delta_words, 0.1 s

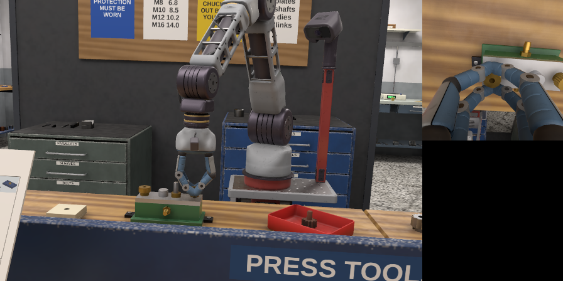R -30 285 986, -1 100 0, -100 -1 -2, 0, tips 19 -4 144, 18 1 144, -18 3 145, -18 -3 144. Camera 363, 1 17 99, 100 -3 0

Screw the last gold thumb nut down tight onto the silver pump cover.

R right 1 cw 27t499507496i500487493m500485492r500514492
